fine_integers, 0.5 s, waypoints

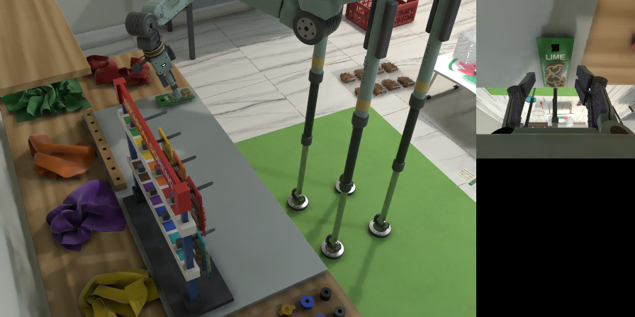R 656 -124 826, -29 -1 -96, 3 -100 0, 72. Base. Camera 1017 1165 1742, -31 -67 -68, -91 41 0
65560,-12355,82572,30997,517,-4637,7227,0,0,0

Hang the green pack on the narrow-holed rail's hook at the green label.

65609,-12273,80107,30998,520,-4628,5631,4,4,0
